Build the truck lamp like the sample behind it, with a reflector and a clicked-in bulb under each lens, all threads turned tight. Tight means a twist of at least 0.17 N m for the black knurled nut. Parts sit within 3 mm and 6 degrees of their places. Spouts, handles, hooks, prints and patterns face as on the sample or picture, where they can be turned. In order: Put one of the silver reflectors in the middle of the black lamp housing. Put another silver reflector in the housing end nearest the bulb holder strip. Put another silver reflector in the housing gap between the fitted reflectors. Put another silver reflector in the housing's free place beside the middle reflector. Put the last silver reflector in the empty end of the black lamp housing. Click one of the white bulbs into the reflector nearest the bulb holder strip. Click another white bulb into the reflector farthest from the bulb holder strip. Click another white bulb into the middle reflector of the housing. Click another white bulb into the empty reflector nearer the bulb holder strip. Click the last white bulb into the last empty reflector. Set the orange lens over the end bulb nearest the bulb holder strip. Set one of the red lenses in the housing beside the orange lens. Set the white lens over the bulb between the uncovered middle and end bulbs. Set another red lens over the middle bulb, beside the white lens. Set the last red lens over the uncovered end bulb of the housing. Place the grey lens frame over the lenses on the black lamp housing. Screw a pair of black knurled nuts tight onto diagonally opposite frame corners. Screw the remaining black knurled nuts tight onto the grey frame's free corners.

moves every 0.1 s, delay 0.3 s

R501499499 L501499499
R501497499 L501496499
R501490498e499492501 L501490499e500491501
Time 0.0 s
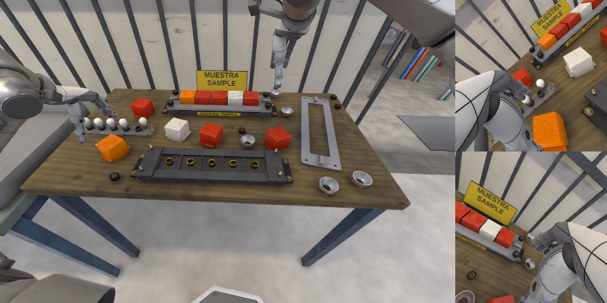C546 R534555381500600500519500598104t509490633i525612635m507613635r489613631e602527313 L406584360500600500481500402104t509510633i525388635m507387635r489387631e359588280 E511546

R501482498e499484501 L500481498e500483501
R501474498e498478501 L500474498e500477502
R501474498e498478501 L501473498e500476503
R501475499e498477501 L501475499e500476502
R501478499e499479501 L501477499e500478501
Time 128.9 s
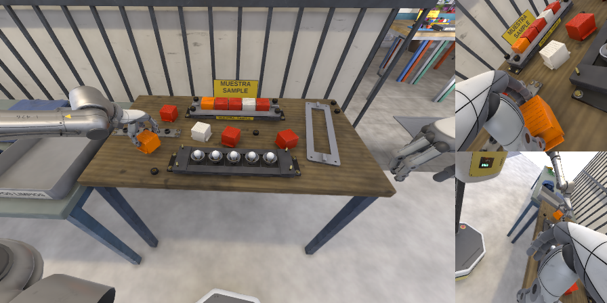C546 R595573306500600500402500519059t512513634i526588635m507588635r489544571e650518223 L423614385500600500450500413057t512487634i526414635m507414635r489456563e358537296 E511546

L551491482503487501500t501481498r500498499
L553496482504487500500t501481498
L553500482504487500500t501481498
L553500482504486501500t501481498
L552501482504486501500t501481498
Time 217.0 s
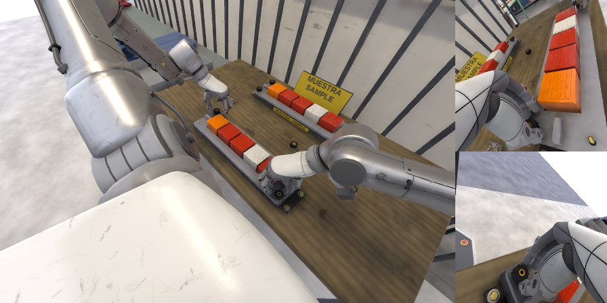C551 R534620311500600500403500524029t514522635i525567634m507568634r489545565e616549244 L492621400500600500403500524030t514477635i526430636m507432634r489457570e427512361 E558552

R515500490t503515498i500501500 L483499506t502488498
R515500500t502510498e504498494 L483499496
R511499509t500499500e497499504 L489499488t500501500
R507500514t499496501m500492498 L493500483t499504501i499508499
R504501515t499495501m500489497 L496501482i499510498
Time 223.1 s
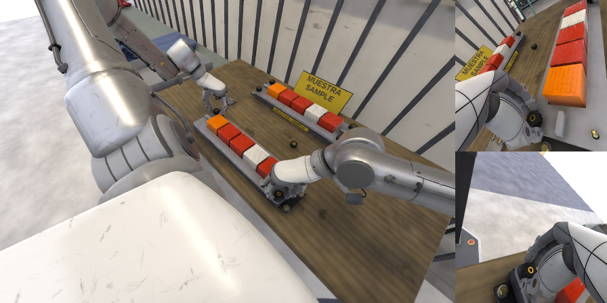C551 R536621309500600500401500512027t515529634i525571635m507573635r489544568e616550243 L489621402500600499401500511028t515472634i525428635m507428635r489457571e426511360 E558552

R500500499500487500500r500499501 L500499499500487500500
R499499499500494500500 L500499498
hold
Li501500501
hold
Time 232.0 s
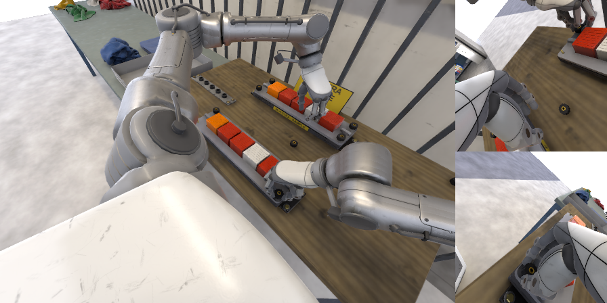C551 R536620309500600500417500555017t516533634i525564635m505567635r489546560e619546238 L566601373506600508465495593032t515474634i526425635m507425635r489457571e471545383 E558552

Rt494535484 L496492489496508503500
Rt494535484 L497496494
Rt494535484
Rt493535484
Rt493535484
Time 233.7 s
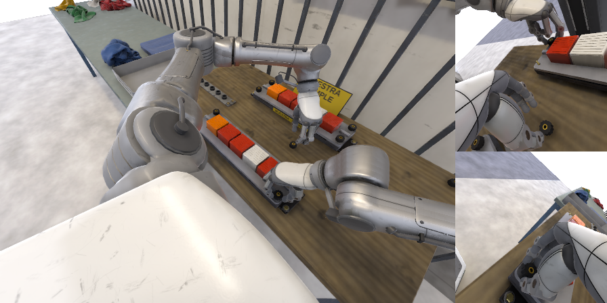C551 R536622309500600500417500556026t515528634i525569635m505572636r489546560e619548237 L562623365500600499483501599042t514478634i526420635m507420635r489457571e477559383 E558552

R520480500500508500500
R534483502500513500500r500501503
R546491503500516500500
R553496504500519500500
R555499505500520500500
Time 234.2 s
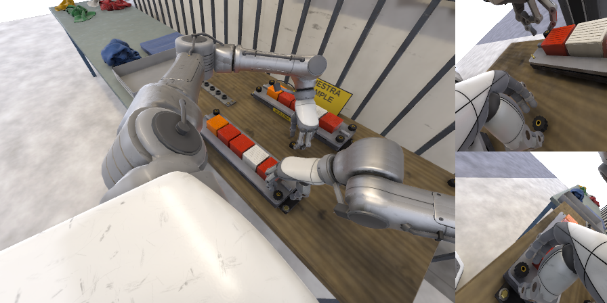C551 R542615309500600500422500562042t514522634i525580635m507580635r489543570e623543232 L562626365500600500483500599042t514478634i526420635m507420635r489457571e478560383 E558552

R554499505500520500500
R554500505500519499500e509500476
R553499504500519499500e508501478
R554499504500520499500e506504480
R554500504500520500500e505504482 Le503500500
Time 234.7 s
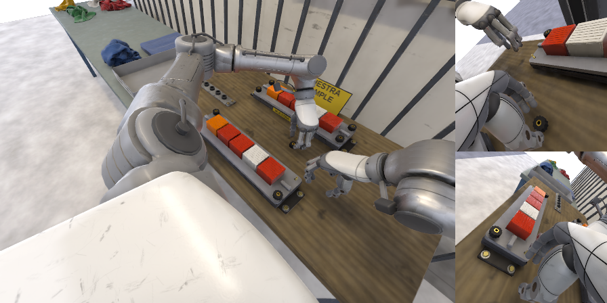C551 R569613312499600500447500585043t514521634i525580635m507580635r489544571e629544217 L562626365500600500483500599042t514478634i526420635m507420635r489457571e477560383 E558552

R555500505501520500500e504502485
R554498505501520499500e504502488
R553499504500520499500
R554499505500519499500
R554499505500519499500
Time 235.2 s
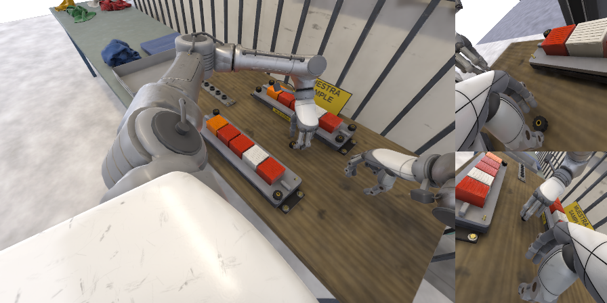C551 R597614315499600500480500598043t514521634i525580635m507580635r489544571e631545207 L562626366500600500483500599042t514478634i526420635m507420635r489457571e477559383 E558552

R554499504500520499500
R553499505501520499500
R554499505501520499500
R554499505500520499500e498504511
R554499505500520499500e497501514 Le504500500
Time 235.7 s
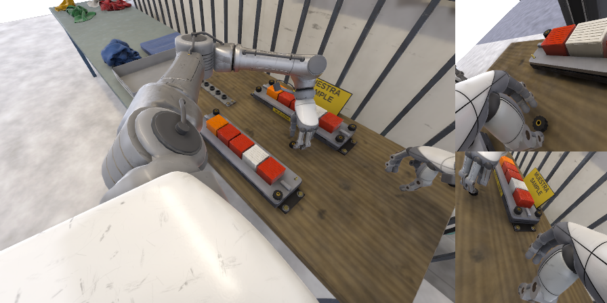C551 R625613317499600499515501599043t514521634i525580635m507580635r489544571e631547205 L562626366500600500483500599042t514478634i526420635m507420635r489457571e477559383 E558552

R553499505500519499500
R553498505501519499500
R554500505501520499500
R553501506500520499500
R551504505500519499500e488509533 L500499499
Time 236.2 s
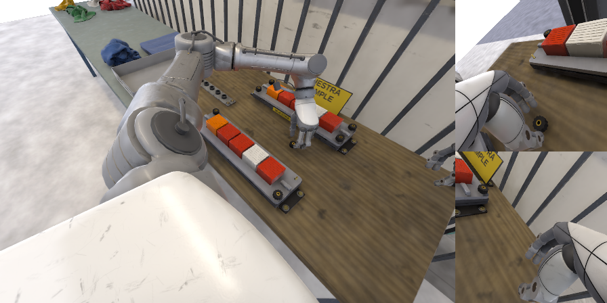C551 R654613320499600499548501588043t514521634i525580635m507580635r489544571e630548211 L562626366500600500483500599042t514478634i526420635m507420635r489457571e477558383 E558552

R544511504500516498500e486512534
R533522503500513498500e484518532
R520528502500508498500
R508526501
R501517500
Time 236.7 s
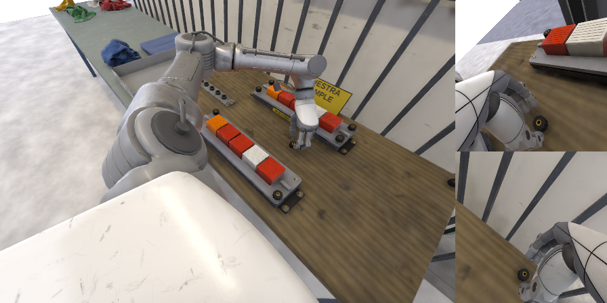C551 R680617322499600500574501568043t514521634i525580635m507580635r489544571e625554225 L562626365500600500483500599042t514478634i526420635m507420635r489457571e477559383 E558552

R498508499501500499500
hold
hold
R499499499500500500500
hold
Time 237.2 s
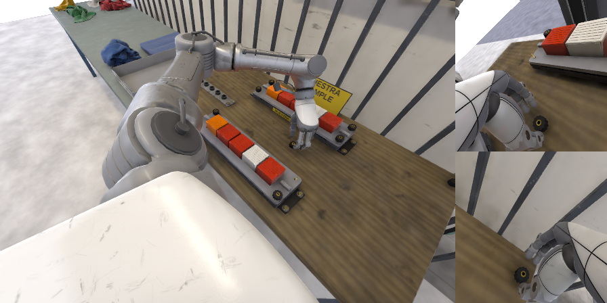C551 R684626323500600500577500564043t514521634i525580635m507580635r489544571e623559228 L562626365500600500483500599042t514478634i526420635m507420635r489457571e477558383 E558552

hold
R498503498t500502500i500498500m500497500 L500504498t500497500i500503500m500503500
R498509498t501504501i500496501m500495500 L500510498t501495500i500505500m500505500
R499513498m500495500 L500514498i500505500m500505500
R499512499t501504500i500496500m500495500 L500514499t501496500i500505500m500505500
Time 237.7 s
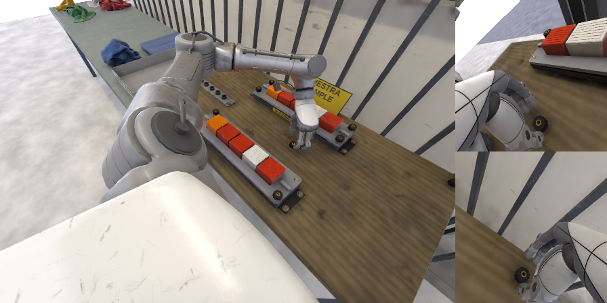C551 R684626323500600500577500563043t514521634i525580635m507580635r489544571e622560229 L562626365500600500483500599042t514478634i526420635m507420635r489457571e477559383 E558552

R498508498t501505500i500494500m500495500 L500509499t500497500i500505500m500505500
Rt501505500i500494500m500495500 Lt500497500i500505500m500505500
Ri500495500m500495500 Lt500497500i500505500m500505500
Rt501504500i500494500m500495500 Lt501497500i500505500m500505500
Rt501504500i500494500m500495500 Lt501496500i500505500m500505500
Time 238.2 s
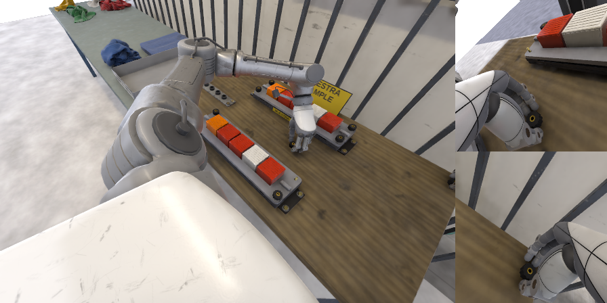C551 R684632323500600500577500564028t515528634i525573636m507572635r489544571e621563230 L562632365500600500483500599027t515472634i526429635m507429636r489457571e478562382 E558552

Rt500499500i500494500m500500499 Lt500501500i500501500m500506500
Rt500504499i500498499m500498499 Lt500495499i499502499m500502499
Rt501510497i499497498m500496498r500500498 Lt501489497i499504498m500503497r500500497
Rt502516496i499495498m500493498r500500497 Lt501488497
R499497498t501512497i499495498m500495498r500500497 L499498499t501490498r500500497
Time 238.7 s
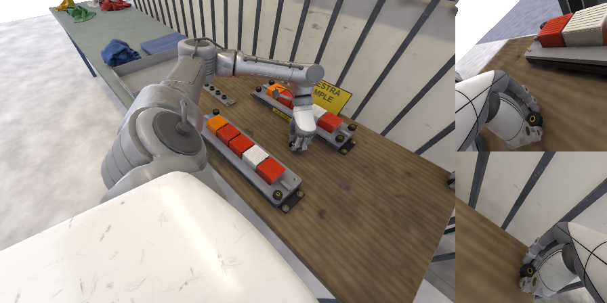C551 R684632323500600500577500564022t515529635i526566636m507568635r489544571e621563230 L562632365500600500483500599022t515472634i526433636m507435636r489457571e478562382 E558552

R499491498t501511497r500500497 L499491499t501490498i499506499m500505499r500500497
R498483498t501510498r500500497 L500483498t501490498r500500497
R496473496500498500500t501511498m500494498r500500497 L500471498t501490497r500500497
R492465493500496500500e509478487 L499461498500501500500t501489498i499506498m500505498r500499497
R484459488500491500500t501512497i499494499r500501497e514472476 L497451497t501489498r500499497
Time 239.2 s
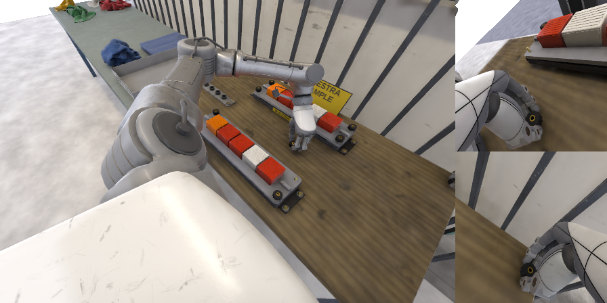C551 R684630323500600500577500564020t515531634i526567635m507568635r489544567e622561229 L562630365500600500483500599020t515469634i526433635m507433635r489457567e477560382 E558552

R476459484500487500500t501514496m499493497e515471469 L496448495500502500500t501488497i499507498m500506497r500499497
R471467480500483501500t501515496i499493498r500501497 L490455491500505500500t501486496i499507498
R468476479500482501500t501515496 L486468487500507500500t501486496m499506497r500499498
R467485479500481501500t501514496r500501498 L486487487500507501500t501486496
R467490479500481501500t501514496 L490501490500505501500t501486496r500498499
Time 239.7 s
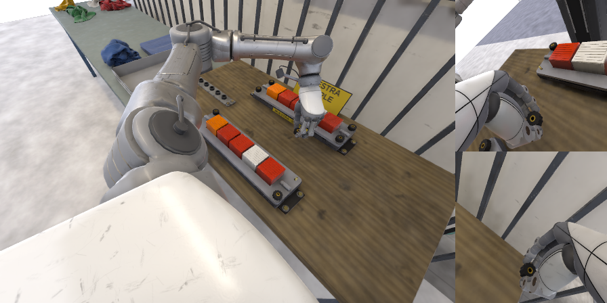C551 R677612319501600500567499574019t515532634i526567636m507568635r489545563e629548214 L561609364500600500486500599019t515469634i526434635m507434635r489456562e474550383 E558552

R467493479500480501500t501514496r500501499 L495506494t501486497
R467494479500481501500t501514496 L498502497499501500500t501486497m500506498
R467495479499481501500t501514496e502490477 Lt501486496
R468495479499481501500t501514496 Lt501486496
R469495480500482501500t501514496 Lt501486496
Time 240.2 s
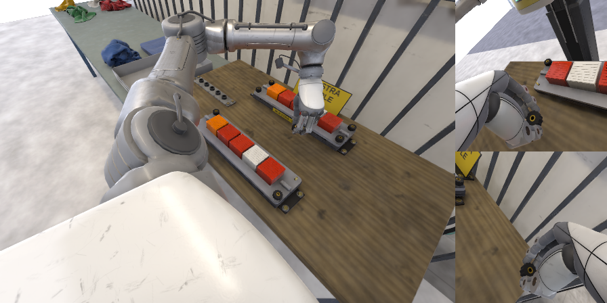C551 R660606309501600501539499592019t515532634i526566635m506567635r489546560e632544197 L556605360500600500494500600019t515469634i526434636m506434635r489453560e472549383 E558552

R470498481500483501500t501514496 Lt501487496i498508497
R473501483500484501500t501514496 Lt501487496
R476503485499486501500t501514496 Lt501487496
R482506488499489501500t501514496 Lt501486496
R488508492500493501500t501514496 L499499499501500500500t501486496
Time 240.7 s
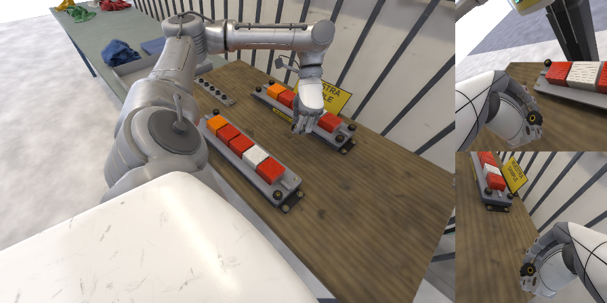C551 R644604300501600500509499600019t515532634i526566635m506567635r489546560e633540186 L556605360500600499495501600019t515469634i526434635m506434635r489453560e472549384 E558552

R494506495t501514496 Lt500486496
R498502497500499501500t501514496 Lt500486496
Rt501514496 Lt500486497
R499499499t501514496 Lt500486496
Rt501514496 Lt500486496
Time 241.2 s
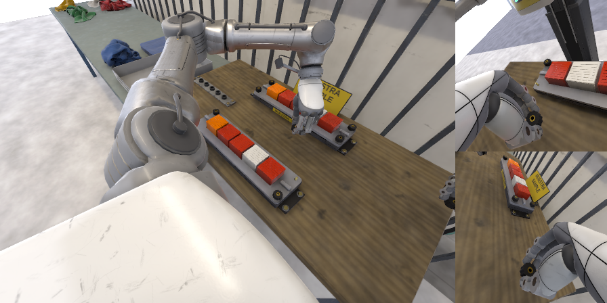C551 R638607296500600500495500600019t515532634i526566635m506567635r489546560e633541184 L556605360500600500495500600019t515469634i525434635m506434635r489453560e472548384 E558552

Rt501514496 Lt500486496i499507498
Rt500514496 Lt500486496 B498502500
Rt500514496 Lt500486496 B494507500
Rt500514496 L499499499t500486496 B487516500
Rt500514496m500492497 Lt500486497 B480524500
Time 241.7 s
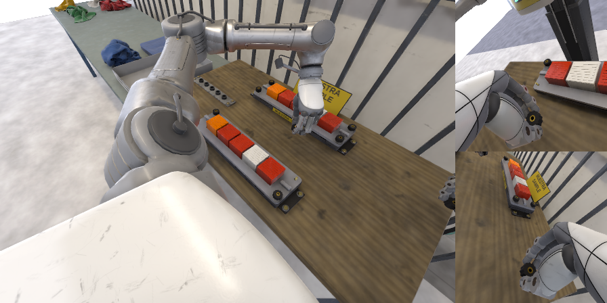C551 R637607296500600500495500600019t515532634i526566635m506567635r489546560e633541184 L556605360500600500495500600019t515469634i526433635m506434635r489453560e472548384 E558552

Rt500514496 Lt500486497 B473532500
Rt500514496 Lt500486496 B467539500
Rt500514496m500493497 Lt500486496 B462545500
Rt500514496 Lt500486496 B458549500
Rt500515496 Lt500486496 B456552500
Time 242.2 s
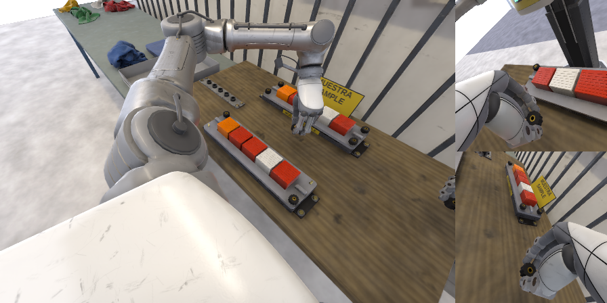C551 R637607296500600500495500600019t515531634i526566635m506567635r489546560e632541184 L556605360500600500495500600019t515469634i526433635m506434635r489453560e471548384 E558552

Rt500515496 Lt500486496 B455554499
Rt500515496 Lt500486496 B454555500
Rt500514496 Lt499486496 B455553500
Rt500514496 Lt499486496 B458550500
Rt500515496 Lt499486496 B461546500
